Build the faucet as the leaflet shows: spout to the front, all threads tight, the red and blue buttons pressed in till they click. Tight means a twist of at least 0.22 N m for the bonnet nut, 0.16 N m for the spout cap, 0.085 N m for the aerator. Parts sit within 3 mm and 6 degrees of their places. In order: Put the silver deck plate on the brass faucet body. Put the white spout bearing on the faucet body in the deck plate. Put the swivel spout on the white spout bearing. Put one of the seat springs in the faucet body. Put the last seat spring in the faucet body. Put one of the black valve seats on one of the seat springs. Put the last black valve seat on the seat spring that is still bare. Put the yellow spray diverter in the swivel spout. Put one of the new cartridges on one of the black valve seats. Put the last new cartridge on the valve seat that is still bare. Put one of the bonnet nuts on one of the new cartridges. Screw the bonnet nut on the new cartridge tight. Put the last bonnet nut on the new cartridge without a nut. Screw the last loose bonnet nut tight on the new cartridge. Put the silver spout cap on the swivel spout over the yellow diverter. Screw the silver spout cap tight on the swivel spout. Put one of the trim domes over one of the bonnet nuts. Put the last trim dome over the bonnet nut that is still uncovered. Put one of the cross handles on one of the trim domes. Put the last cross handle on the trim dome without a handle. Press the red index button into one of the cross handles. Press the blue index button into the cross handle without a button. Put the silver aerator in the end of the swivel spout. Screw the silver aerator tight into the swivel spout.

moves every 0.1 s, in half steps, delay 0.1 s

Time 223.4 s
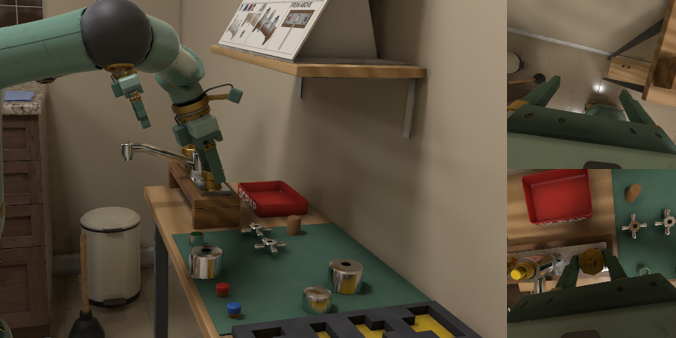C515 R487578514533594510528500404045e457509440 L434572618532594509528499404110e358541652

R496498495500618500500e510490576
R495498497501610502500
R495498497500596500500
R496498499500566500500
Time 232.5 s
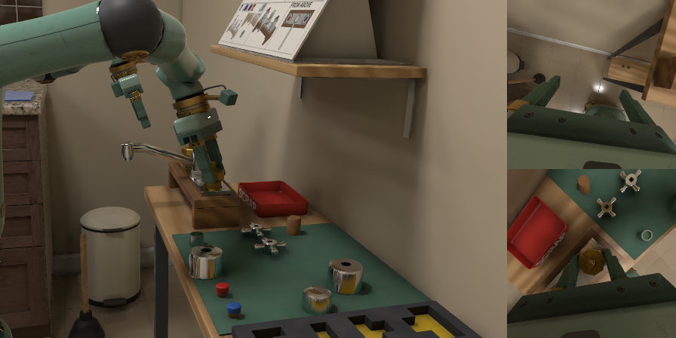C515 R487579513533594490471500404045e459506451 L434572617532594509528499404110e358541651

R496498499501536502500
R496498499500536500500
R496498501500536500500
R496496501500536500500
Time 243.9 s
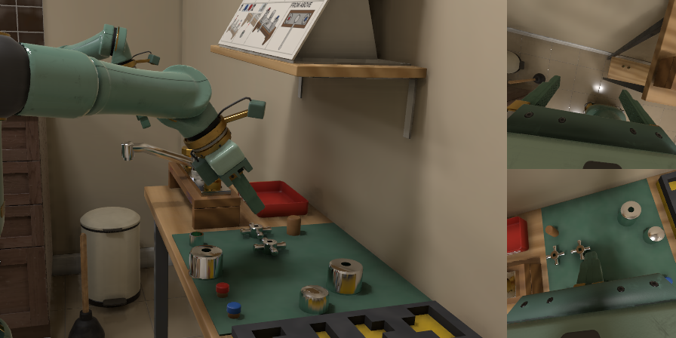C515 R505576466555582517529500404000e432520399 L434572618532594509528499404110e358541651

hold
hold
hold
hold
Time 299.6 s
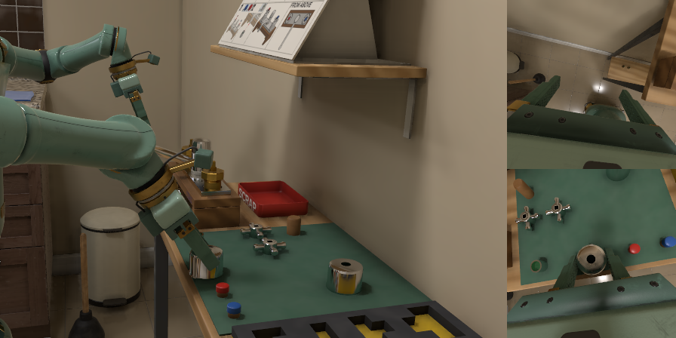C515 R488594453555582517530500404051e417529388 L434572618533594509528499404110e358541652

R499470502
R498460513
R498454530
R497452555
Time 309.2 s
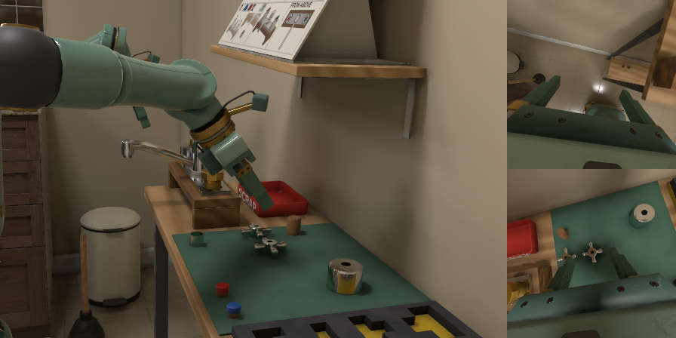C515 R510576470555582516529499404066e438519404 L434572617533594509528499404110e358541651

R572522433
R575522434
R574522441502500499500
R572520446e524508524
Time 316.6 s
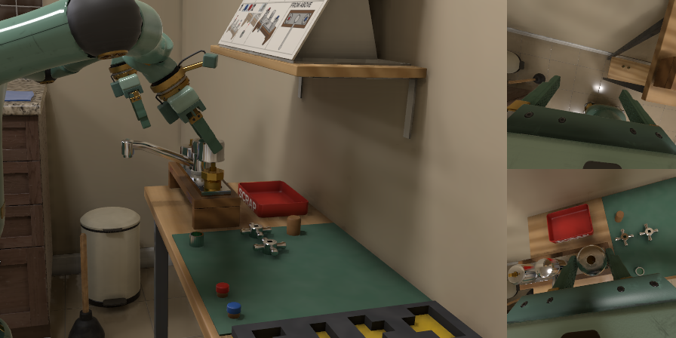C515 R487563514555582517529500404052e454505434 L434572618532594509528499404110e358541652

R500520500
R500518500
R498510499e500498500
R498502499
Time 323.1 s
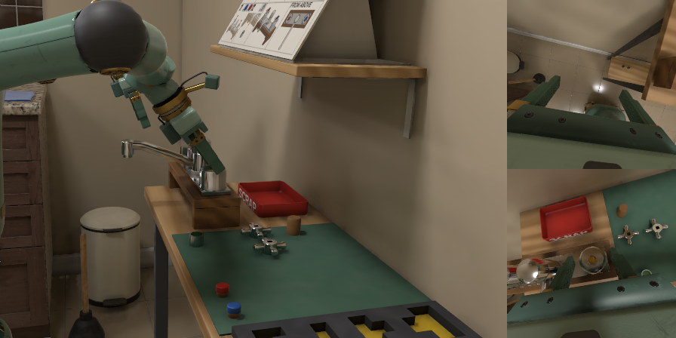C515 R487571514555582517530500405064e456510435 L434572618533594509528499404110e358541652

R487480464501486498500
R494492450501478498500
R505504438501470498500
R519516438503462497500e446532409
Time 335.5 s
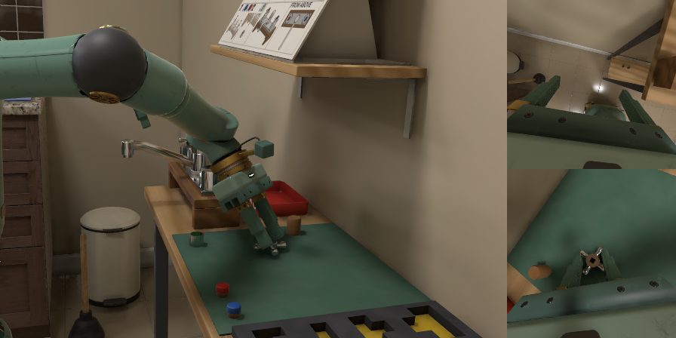C515 R514595474551582473453500412035e456518431 L434572618532594509528499404110e358541652

hold
R499498498500500500465
hold
hold
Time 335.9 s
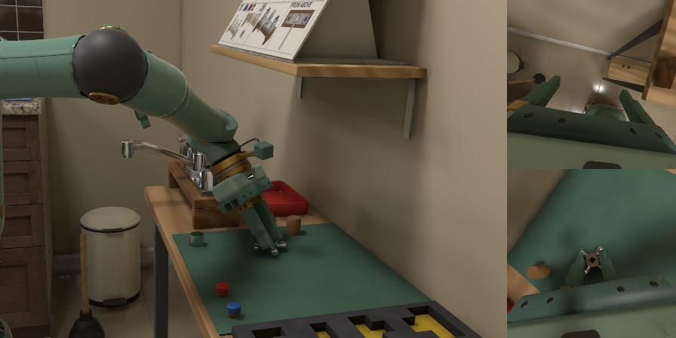C515 R514595474551582473453500412027e456519431 L434572618533594509528499404110e358541652

hold
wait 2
R498482501
R495464504
R479446512
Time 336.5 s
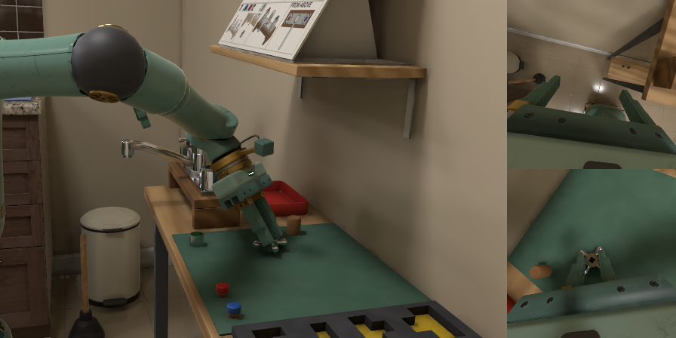C515 R514593474551582473453500412024e456518431 L434572618532594509528499404110e358541652

R461436524
R442434538
R429436550
R424440555
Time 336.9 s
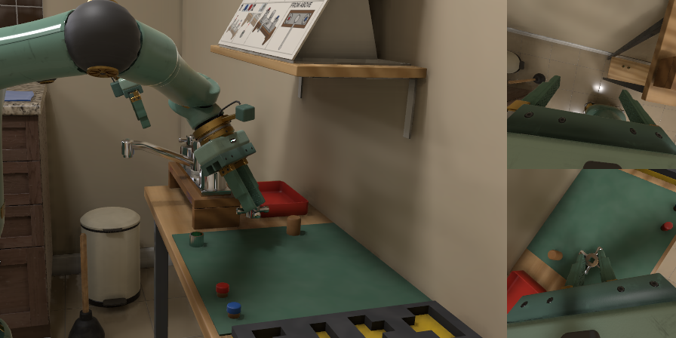C515 R504579481552582474453501412024e454510431 L434572618532594509528499404110e358541652

R423446558e498450544
R424450562499500502500
R428452567
R436460573
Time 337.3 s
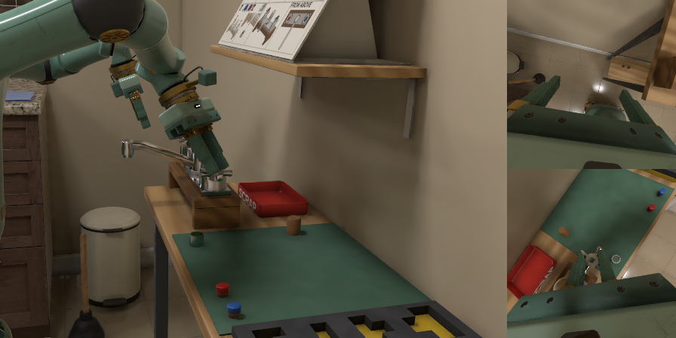C515 R488567494551582473453500412024e454500439 L434572618532594509528499404110e358542652

R450470577501502502500
R470484575
R487498568
R496506551
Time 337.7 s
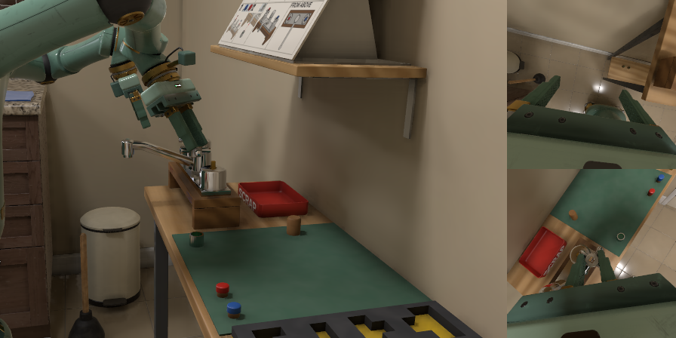C515 R479562510550582472452500412024e455495455 L434572618532594509528499404110e358541652

R502508535
R504504520
R502500508
R501500502
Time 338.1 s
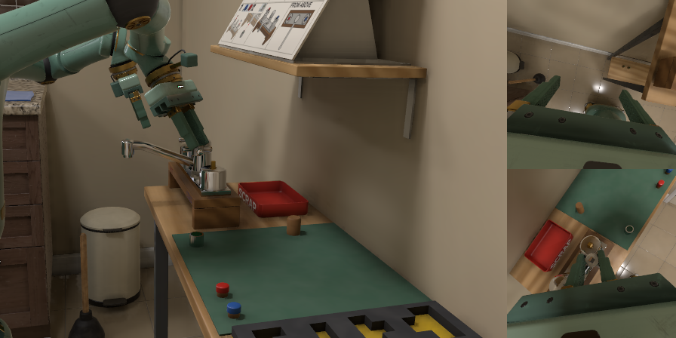C515 R479564517550582473452500412024e455496463 L434572618532594509528499404110e358541652

hold
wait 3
R505498496
R514500490
R527500484500502500500
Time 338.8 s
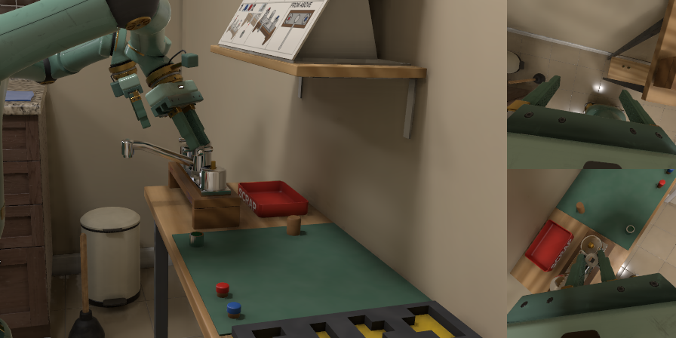C515 R480564517550582473453500412024e455496463 L434572618533594509528499404110e358541652

R534500480499502498500
R528500483
R518500489
hold
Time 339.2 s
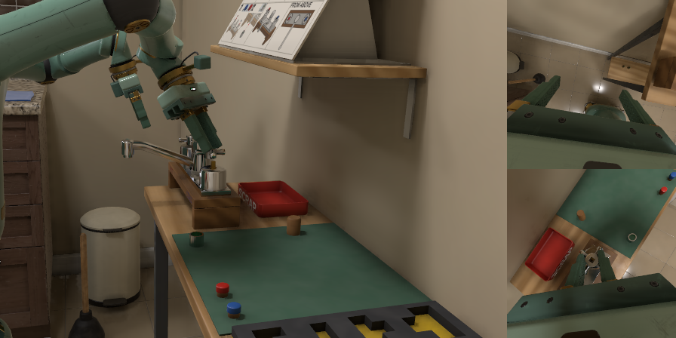C515 R486564513550582472452500412024e456497460 L434572618532594509528499404110e358541652

R501498498500502500500
hold
hold
R498500501
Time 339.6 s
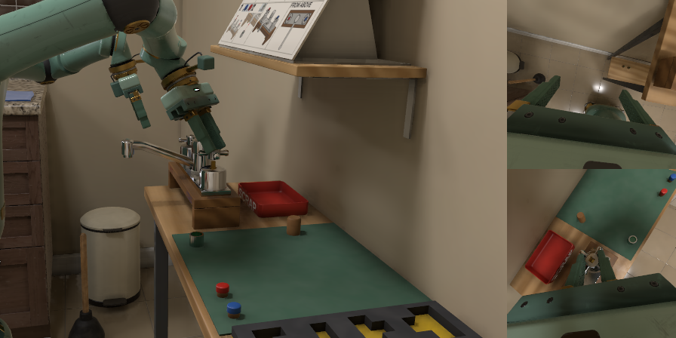C515 R487564513550582472451500413024e456498459 L434572618532594509528499404110e358541652

R498504501
R498506501
R500508500
R500508500
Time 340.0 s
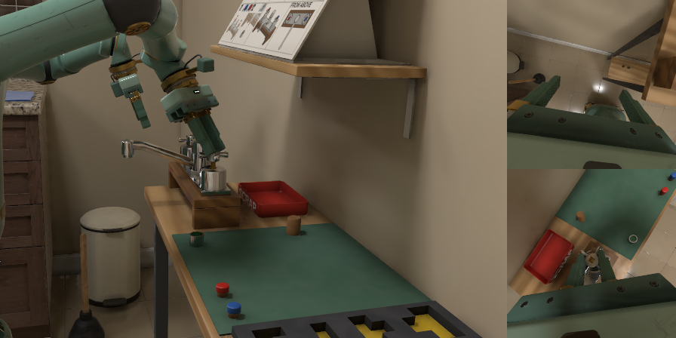C515 R487565513550582472451500413024e456498460 L434572618532594509528499404110e358541652

R500508500
R498510501
R498510501
R500508500
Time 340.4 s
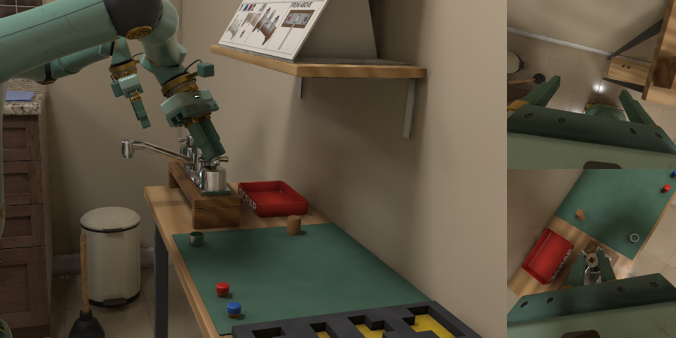C515 R487568513550582472451500413024e457499460 L434572618533594509528499404110e358541652

R499504498
hold
hold
R500502500500500500514
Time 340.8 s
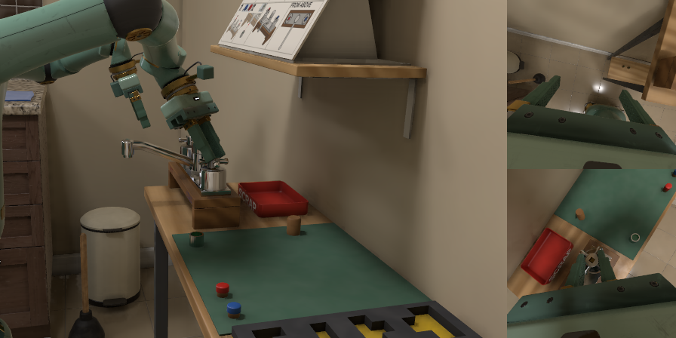C515 R487568513550582472451500413024e457500460 L434572618533594509528499404110e358541652

R500502500500500500512
hold
R498498499
R498490499
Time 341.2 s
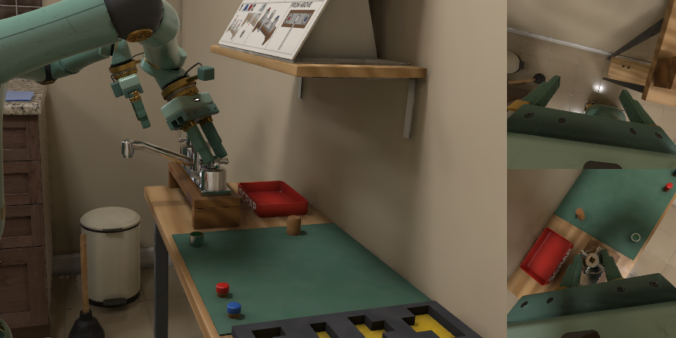C515 R488569513550582472451500413036e457500460 L434572618532594509528499404110e358541652

R499476498
R501470489500498500500
R501474475500494500500
R503482453500490500500
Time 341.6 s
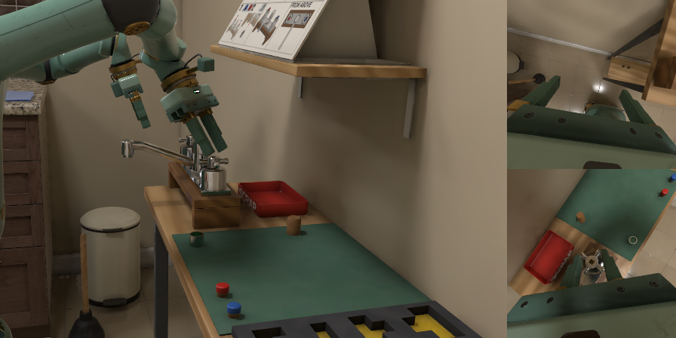C515 R488564511551582473452500412036e456498459 L434572618533594509528499404110e358541652

R507494431500486500500
R510506414500480500500
R511518403500474500500
R511526401500470500500
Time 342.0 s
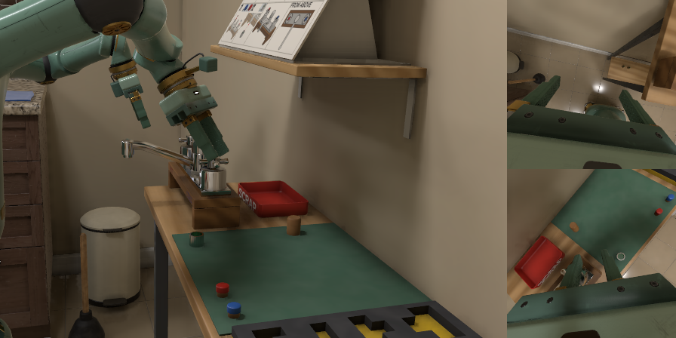C515 R489564498553582478462500407036e454498441 L434572618533594509528499404110e358541652

R509532402500468500500
R509538404498468501500e442548381
R508542406498468501500e431550391
R507544408500466500495e420566396
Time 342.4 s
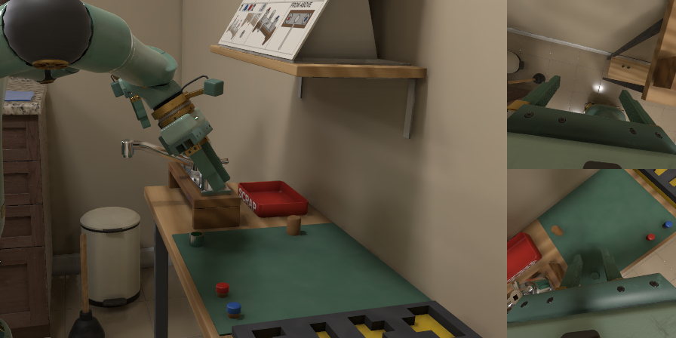C515 R492572474557582493489500401036e444507413 L434572618533594509528499404110e358541652

R507546410500466500500e408582406
R510544407500470500500e405580424
R508544406500472500500
R507538408499474498500
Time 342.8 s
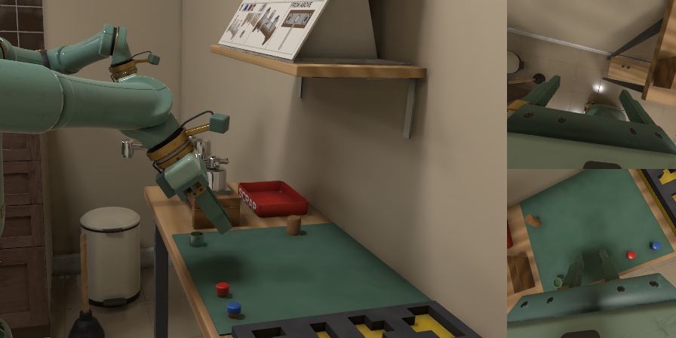C515 R494582453556582508514500401031e425523393 L434572617533594509528499404110e358541652

R507530417499480498500
R508522433500486500500
R506514455500492500500
R502506472500496500500
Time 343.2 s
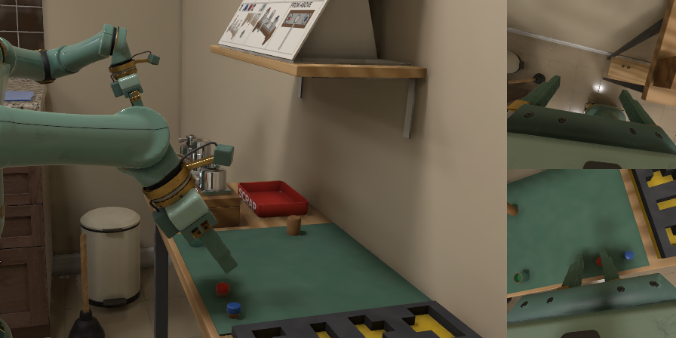C515 R495589438555582516527500404031e410531385 L434572617533594509528499404110e358541652

R500502487500498500500
R498500494
hold
hold
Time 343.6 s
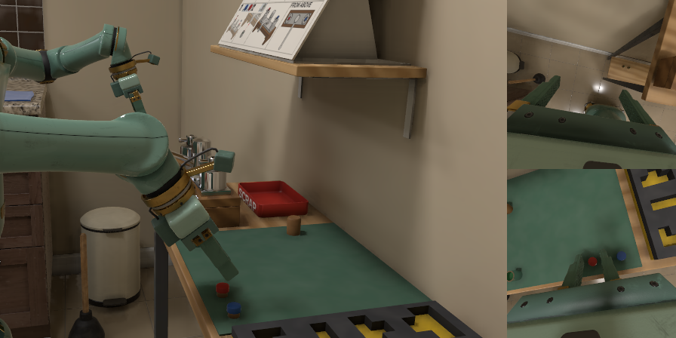C515 R496590434555582517529500404031e407532385 L434572618532594509528499404110e358541652

hold
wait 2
R501510502
R499520504
R499524502
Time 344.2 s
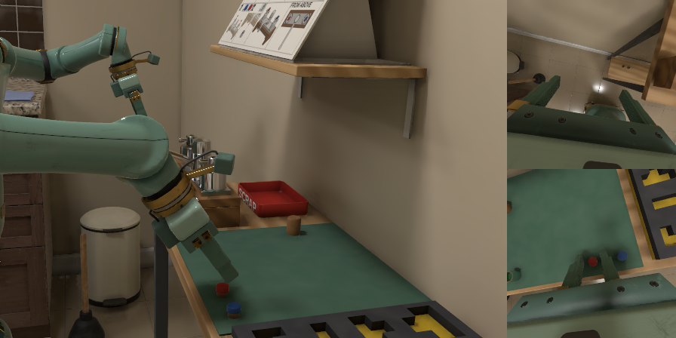C515 R496590434555582517529500404031e408532385 L434572617533594509528499404110e358541652

R498522501
R498514501
hold
hold
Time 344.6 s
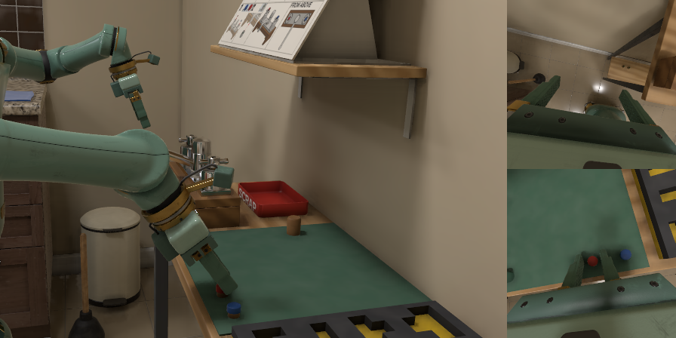C515 R496595435555582517529500404031e409532385 L434572617533594509528499404110e358541652

R500498500500498500469
hold
R500500500500500500500
hold
hold
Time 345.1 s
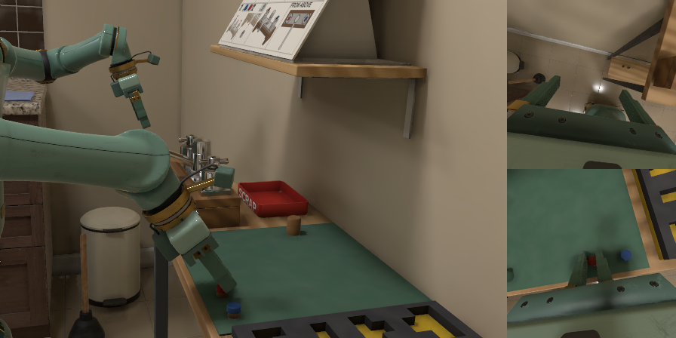C515 R496595435555582517530500405017e409532385 L434572617533594509528499404110e358541652

hold
R498484499
R496468501
R494458514
R492456529
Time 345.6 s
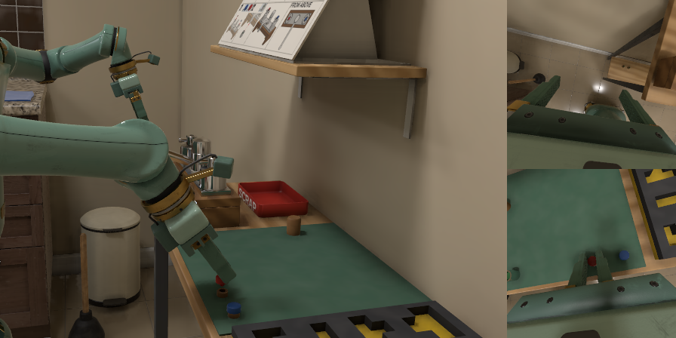C515 R495591435555582517530500404017e408532385 L434572617533594509528499404110e358541652

R487450554
R482444574
R480444587
R477448592
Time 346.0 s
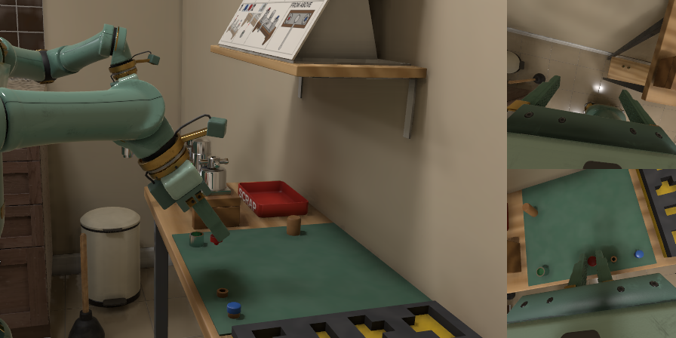C515 R492579449555582517529500404017e412529386 L434572617532594509528499404110e358541652

R475452593
R476454595
R478456596e573452550
R476458597e573448558
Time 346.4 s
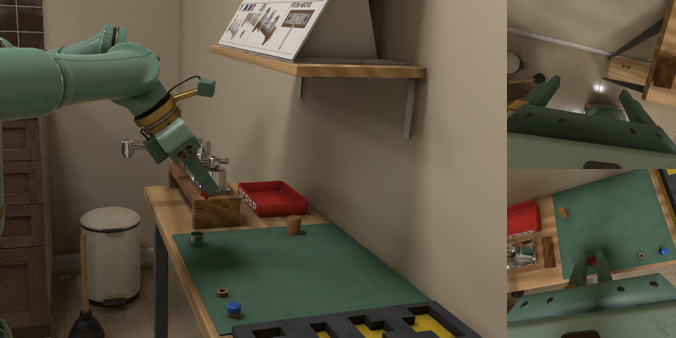C515 R487569469555582517529500404017e425522393 L434572617532594509528499404110e358541652

R474460597e568446568
R475464599e567448578
R477468598e561450586
R477472600
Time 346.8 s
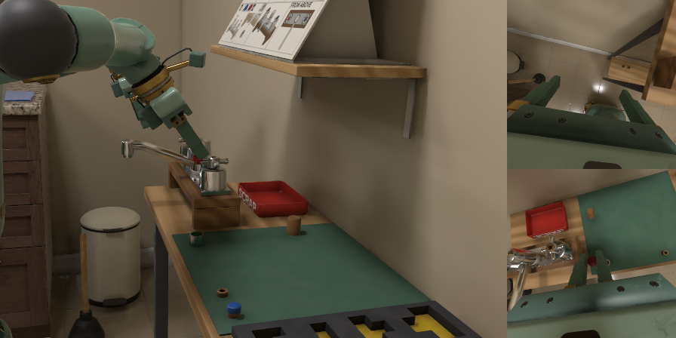C515 R482560491555582516529500404017e441510409 L434572618532594509528499404110e358541652

R475476601
R476480603
R475486605
R475492605
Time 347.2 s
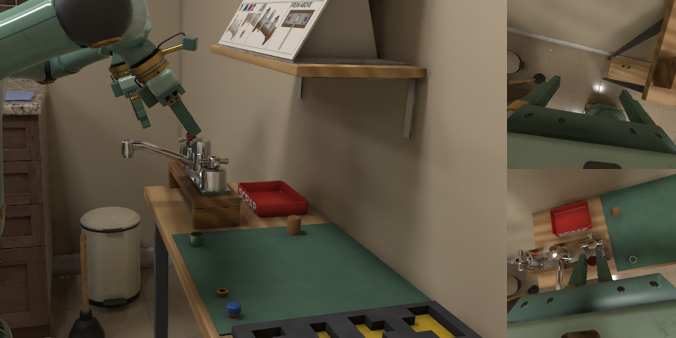C515 R477555514555582516529500404017e452501431 L434572618532594509528499404110e358541652

R476498603
R476504603502500499500
R476514603
R477520600
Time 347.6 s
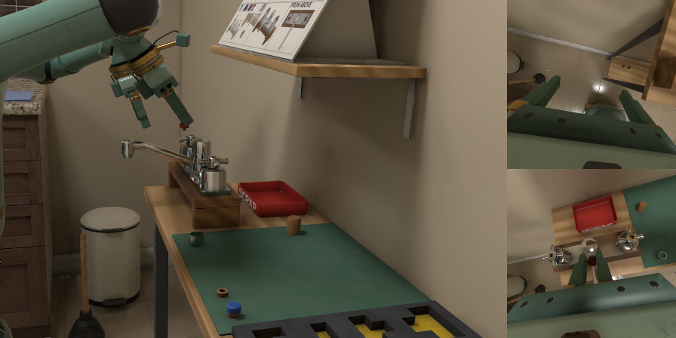C515 R471556538555582516529500404017e456499456 L434572618532594509528499404110e358541652

R479520592
R481520578
R487516556
R494512535
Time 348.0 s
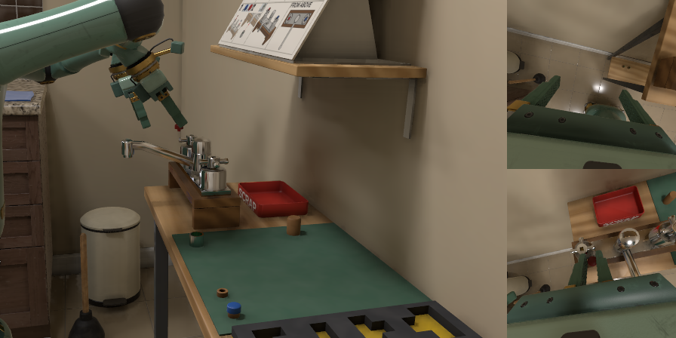C515 R467560555555582516529500404017e455501478 L434572618532594509528499404110e358541652

R497504518
R500500506
hold
R499500498
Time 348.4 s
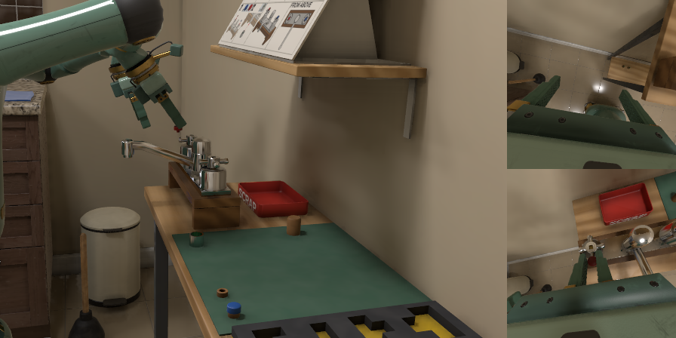C515 R466562561555582517529500404017e454503483 L434572618533594509528499404110e358541652

hold
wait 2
R514500504
R528502509
R532504509
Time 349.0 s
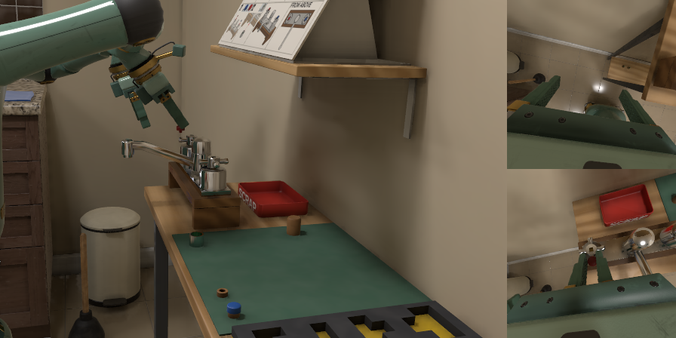C515 R468562561555582517529500404017e454503483 L434572618533594509528499404110e358541652

R529502508500500500500
R518500505
hold
hold
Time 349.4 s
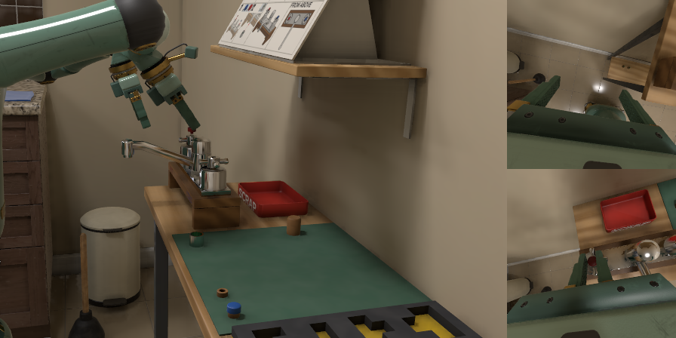C515 R473563563555582516529500404017e455505484 L434572618532594509528499404110e358541652

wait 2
R499502498
R499506498
R499508498
R498508499
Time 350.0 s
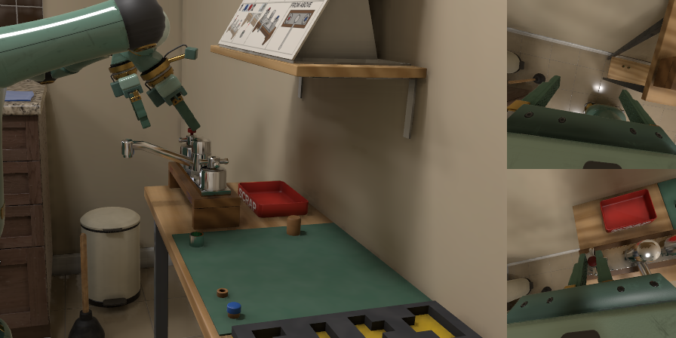C515 R473563563555582516529500404017e455506484 L434572618533594509528499404110e358541652

R498508499
R499510498
R499510498
R499500498500500500500
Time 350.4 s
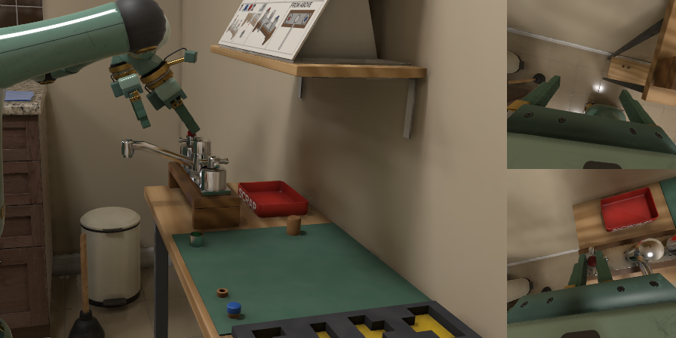C515 R473565563555582517529500404017e455506484 L434572618533594509528499404110e358541652

R499498498
hold
hold
hold
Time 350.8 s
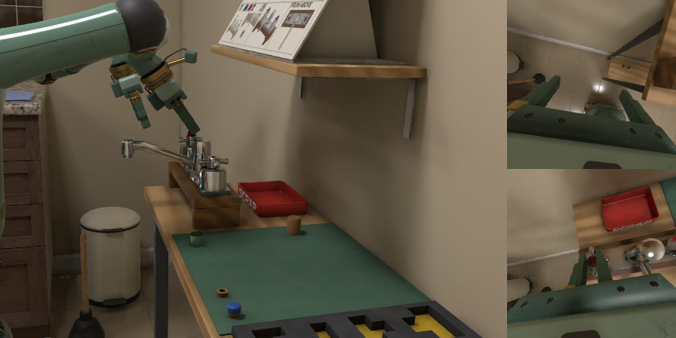C515 R473565563555582517529500404017e455507484 L434572618532594509528499404110e358541652

hold
R499498496500500500515
R499498496499500502512
hold
hold
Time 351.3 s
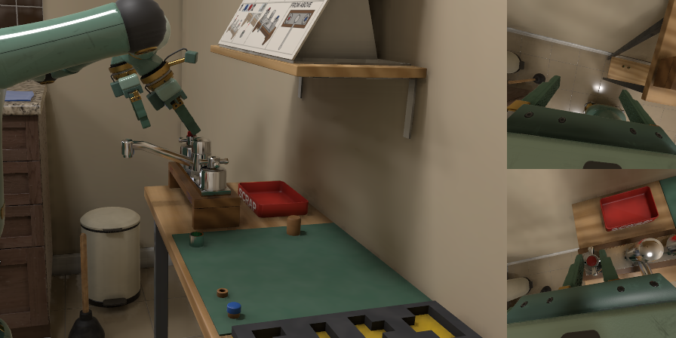C515 R473565562554582517529500404029e455507483 L434572618533594509528499404110e358541652

R500496500
R500486500
R499474496
R502470479
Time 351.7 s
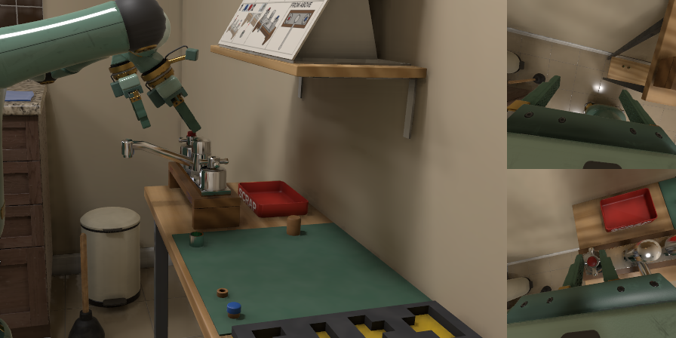C515 R473564562554582517529500404029e455506483 L434572618532594509528499404110e358541652

R505474461
R512480434
R515486410
R518492399
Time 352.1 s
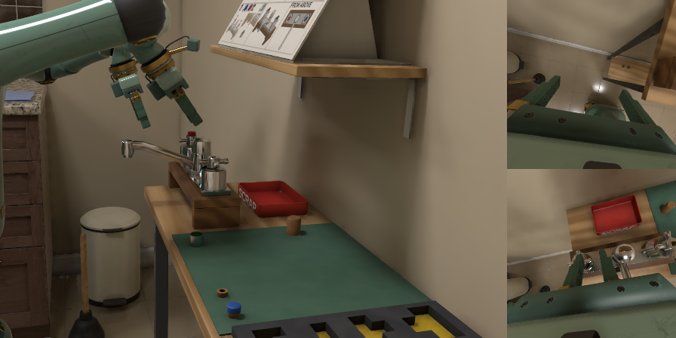C515 R475558554554582517529500404029e456502474 L434572618533594509528499404110e358541652

R519498394499502498500
R519502392
R517506393
R517512395
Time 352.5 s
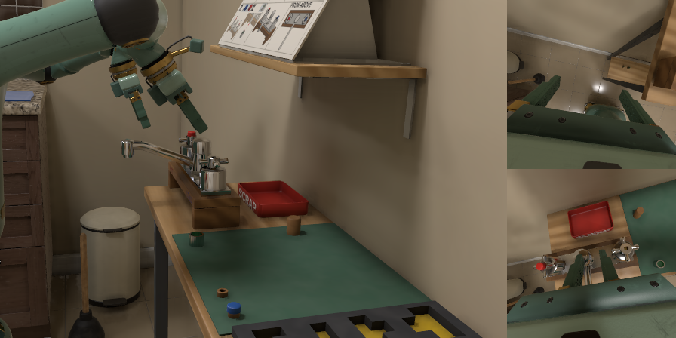C515 R479558528555582517529500404029e457502451 L434572618533594509528499404110e358541652

R519516394
R519518394
R517518395
R515522396e451526404
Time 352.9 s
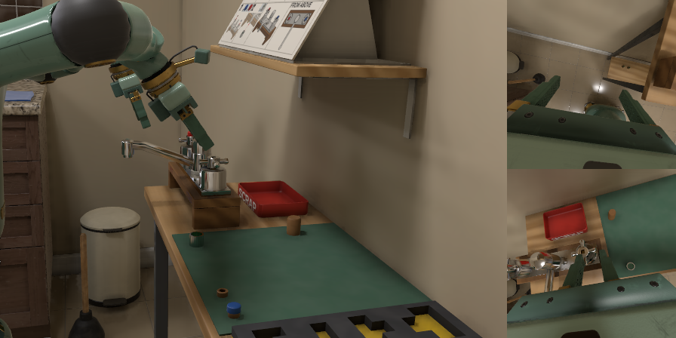C515 R484561505555582517529500404029e452507427 L434572618533594509528499404110e358541652

R516524397498500501505
R516526397
R518528397
R518528399500502500497
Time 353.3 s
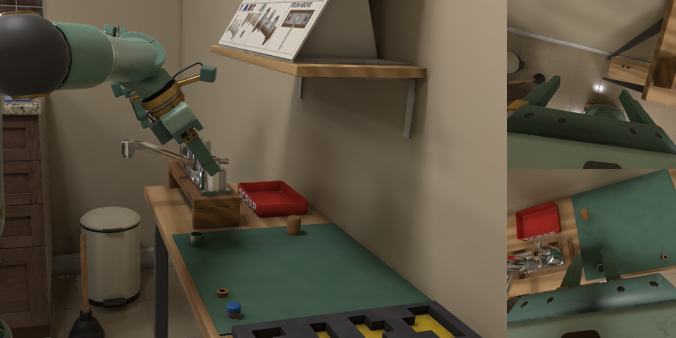C515 R487566485555582516529500404034e440515406 L434572618533594509528499404110e358541652

R517530401
R517532401
R516534399
R517532401
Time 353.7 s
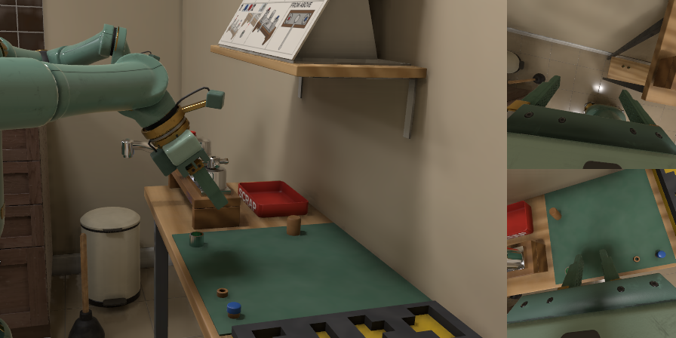C515 R491573462554582516529500404031e424524392 L434572618533594509528499404110e358541652

R517534401
R519534401
R518534403
R515532410e462518492
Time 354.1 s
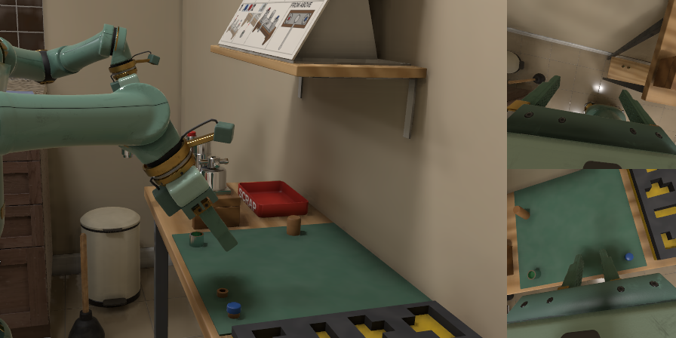C515 R496582438554582516529500404031e410530386 L434572618533594509528499404110e358541652

R516526418
R511518438500500500500
R507512460
R504506478
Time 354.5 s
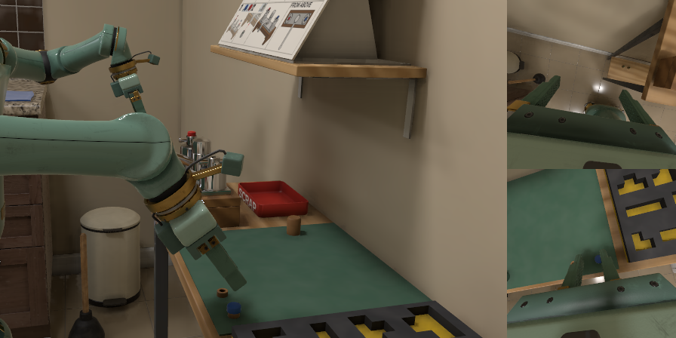C515 R498588423554582516529500404031e404533384 L434572617533594509528499404110e358541652

R502504491
R499500496
hold
hold
